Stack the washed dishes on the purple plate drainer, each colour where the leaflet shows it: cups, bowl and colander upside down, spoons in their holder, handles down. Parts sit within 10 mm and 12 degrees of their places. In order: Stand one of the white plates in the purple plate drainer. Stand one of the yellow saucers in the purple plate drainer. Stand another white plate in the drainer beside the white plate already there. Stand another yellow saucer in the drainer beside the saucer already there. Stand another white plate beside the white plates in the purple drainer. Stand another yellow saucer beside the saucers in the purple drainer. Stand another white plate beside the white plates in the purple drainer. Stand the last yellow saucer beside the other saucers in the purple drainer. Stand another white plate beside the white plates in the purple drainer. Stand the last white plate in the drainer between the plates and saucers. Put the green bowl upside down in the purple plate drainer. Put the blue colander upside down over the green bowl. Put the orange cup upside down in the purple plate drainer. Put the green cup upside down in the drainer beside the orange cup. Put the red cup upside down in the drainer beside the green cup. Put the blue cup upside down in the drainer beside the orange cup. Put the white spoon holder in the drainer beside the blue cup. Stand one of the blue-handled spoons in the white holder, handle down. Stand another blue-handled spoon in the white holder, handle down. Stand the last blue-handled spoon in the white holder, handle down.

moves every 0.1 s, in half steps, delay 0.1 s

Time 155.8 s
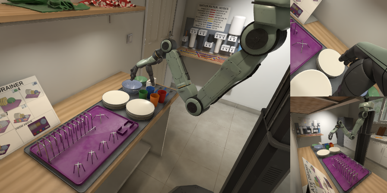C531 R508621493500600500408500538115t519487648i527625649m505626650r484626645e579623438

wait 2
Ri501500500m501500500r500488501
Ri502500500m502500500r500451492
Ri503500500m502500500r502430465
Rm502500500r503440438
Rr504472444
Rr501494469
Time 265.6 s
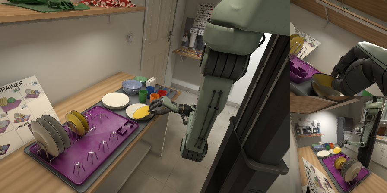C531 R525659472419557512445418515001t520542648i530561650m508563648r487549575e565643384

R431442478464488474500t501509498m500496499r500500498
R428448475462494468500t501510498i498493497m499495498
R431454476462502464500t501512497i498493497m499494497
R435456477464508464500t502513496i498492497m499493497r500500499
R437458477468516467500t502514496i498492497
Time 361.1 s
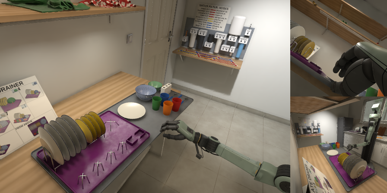C531 R543674437417546531456411516023t519536649i530577650m508577650r487548580e671663365

R462502454500502500500
R470502476500502500500
R476502495
R482502507
R487500512
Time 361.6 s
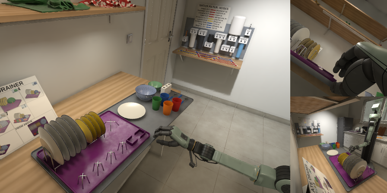C531 R533674427418547533457412517023t519535649i530577650m508577650r487548580e668663364

R491500513
R492500511
R491500513
R486502518
R479504522500498500500
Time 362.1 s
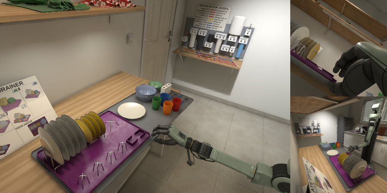C531 R531674430418547533457412517025t521533649i530577650m508577650r487548580e666662366

R474506527t498503499
R469508534t497505499
R464510538t495507499
R459512541t493509499
R459510541504498503500t492510499
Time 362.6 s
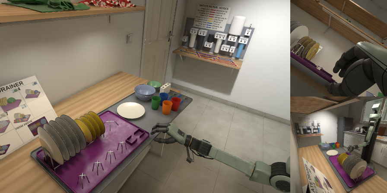C531 R530673432418548532455413518028t525530649i530577650m508577650r487548580e663662368

R461508539t491510499
R464508538t490510499
R466506538t489510499
R466506536t488510498
R466506536t488510498
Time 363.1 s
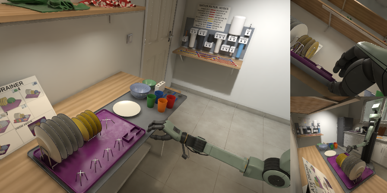C531 R525674437419549531455413518025t524533649i530577650m508577650r487548580e657660372

R470506535503498505500t488510497
R476506530t488510497
R476504526t488510497
R479504522
Rt487511496
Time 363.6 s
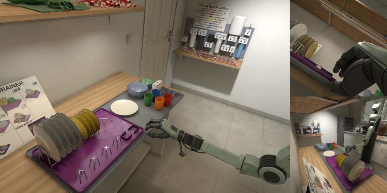C531 R523674440418549530455413519025t522534649i530577650m508577650r487548580e654659375

hold
hold
R479504522t486512496
R479504524
R474502527t486512496
R474502529
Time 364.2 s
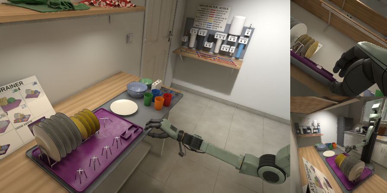C531 R522674441418549530455413519024t520534649i530577650m508577650r487548580e654659375

R471502531t487512496
R471500531t489512496
R469498531
R469498531
R470498529t493513496
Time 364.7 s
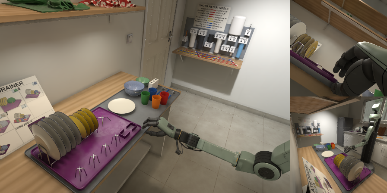C531 R518674444418549531455413519025t515534648i530577650m508577650r487548580e650657378

R472498527t494513497
R475498523t496514497
R473500523505498503500t497515497
R471504523t497517496
R471504523t497518496
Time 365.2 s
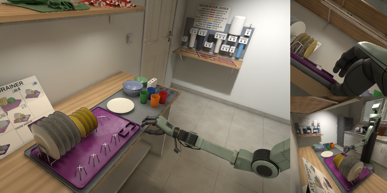C531 R517673446419549531455413519028t516531649i530577650m508577650r487548580e647656380

Rt498519496
Rt498520495
Rt498521495
Rt498522495
Rt498522495
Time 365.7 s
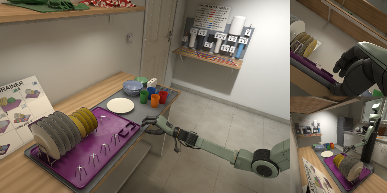C531 R517673446419550531454413519027t517531649i530577650m508577650r487548580e647656380

Rt499523494
Rt499524494
R472504517t499525494
R474504515t499525494
R482502511
R488500508t500524494
R498494502
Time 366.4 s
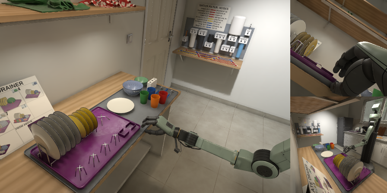C531 R517674446419550531454413519023t518535649i530577650m508577650r487548580e648656379

R509488494
R523482486t501518494
R532482482t501509496
R530490484t501486504
R520494490t501480505
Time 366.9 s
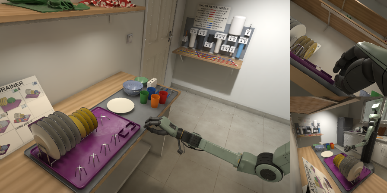C531 R522672443418548531455412517002t518556643i530577650m508577650r487548580e654659376

R511498496t501482505
hold
hold
R502498502
R502490502e500490500
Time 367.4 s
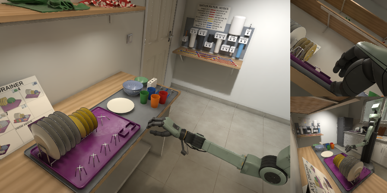C531 R525671442417547531456412516023t519536649i530577650m508577650r487548580e656660374

R500476500e500474500
R500460500e500462500
R500450500e500460498
R500450500e500460498
R500456498e500460498
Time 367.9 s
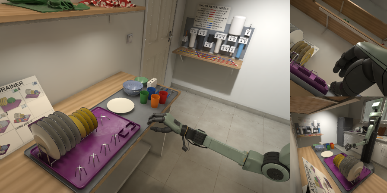C531 R525663442417547531456412516023t519536649i530577650m508577650r487548580e657652374

R500460498e500460500
R500462500e500460500
R500468500e498460502
R500484500e498470502
hold
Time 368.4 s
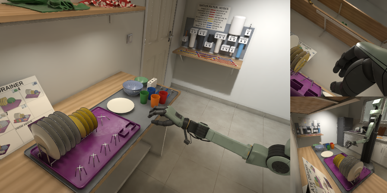C531 R525651442417547531456412516023t519536649i530577650m508577650r487548580e657641374

hold
hold
hold
R507490514502498500500
R515484527506494499500t500496500i500503500m500504500
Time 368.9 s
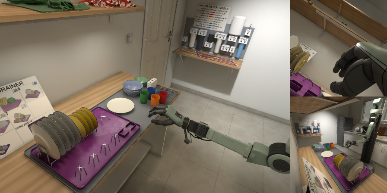C531 R525651442417547531456412516023t519536649i530577650m508577650r487548580e656640374

R519480537509488498500t500492500i500507500m500507500
R524478542509484494500t500491500i500509500m500509500
R526480544508484491500
R528484544505486487500
R527486546502486480500
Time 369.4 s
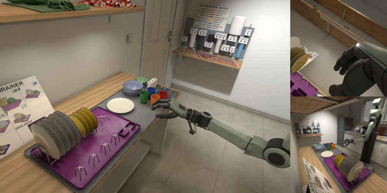C531 R531646452416548525451413504040t519527649i530586650m508586650r487548580e656638380

R529488547501484476500t500499500
R531488549499486473500
R534490552496492469500
R538490553493494462500
R540490555492496460500
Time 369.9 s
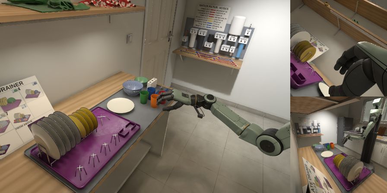C531 R540644465427567516432427497042t519526649i530587650m508587650r487548580e654634392

R543490558489502455500
R550490563484510450500
R554486566482518447500
R558484567481528445500
R562480566479536443500
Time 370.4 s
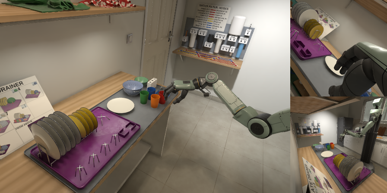C531 R555643481464593507408463510042t519526649i530587650m508587650r487548580e648624409

R559478559480542447500
R553478550485542454500
R540482535491534465500
R524486521496522479500
R511494508500510490500
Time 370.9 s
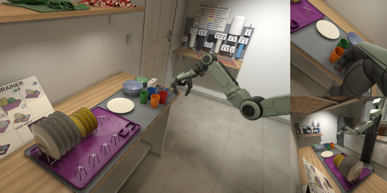C531 R573638496508600494412510547042t519526649i530587650m508587650r487548580e640610422

hold
hold
R498500498500500500500
R498500500
hold
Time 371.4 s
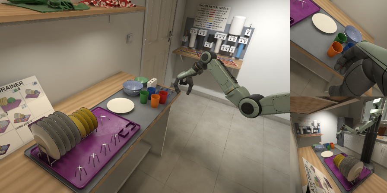C531 R575637497512599493415514551042t519526649i530587650m508587650r487548580e639609422

hold
B504500501
B510500501
B517500500
B524500500
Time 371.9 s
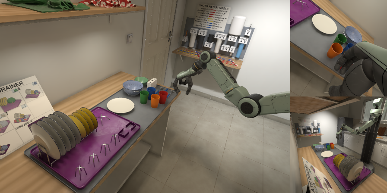C531 R573637497511599493415513551042t519526649i530587650m508587650r487548580e636608423

B531500500
R498502500 B537500500
B543500500
B547500500
B551500500
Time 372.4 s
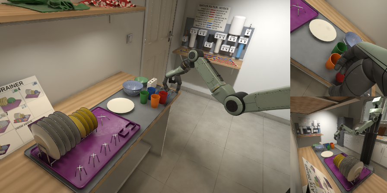C531 R555637500511599493415513551042t519526649i530587650m508587650r487548580e618609425

B556500500
B559500500
B560500500
B561500500
B562500500
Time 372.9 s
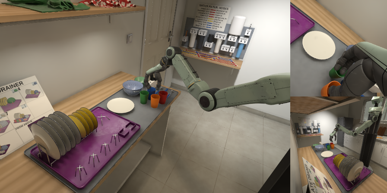C531 R523637505512599493415514551042t519526649i530587650m508587650r487548580e588609430

B562500500
B560500500
B558500500
B555500500
B552500500
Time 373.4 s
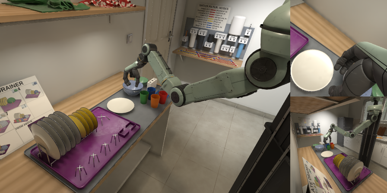C531 R490637510512599493415514551042t519526649i530587650m508587650r487548580e554609436

B547500500
B542500500
B537500500
B531500500
B524500500
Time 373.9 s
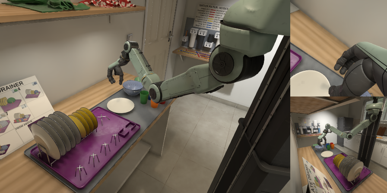C531 R464637514512599493415514551042t519526649i530587650m508587650r487548580e529609440

B517500500
B510500500
hold
hold
R504516499
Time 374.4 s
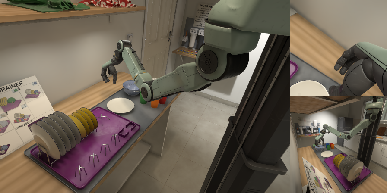C531 R456637516512599493415514551042t519526649i530587650m508587650r487548580e521609441

R503536496
R503558495
R506570493500498500500
R507562493
R507542495
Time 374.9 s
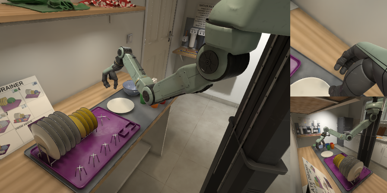C531 R458649515512599493415514550042t519526649i530587650m508587650r487548580e523613438

R504520499
hold
hold
hold
R500500498
hold
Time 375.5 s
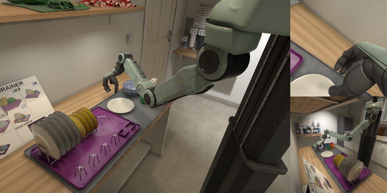C531 R459655514512599493415514550042t519526649i530587650m508587650r487548580e524615437

R498504500
R498514502
R498530500498500498500
R498548500499500496500
R498554502
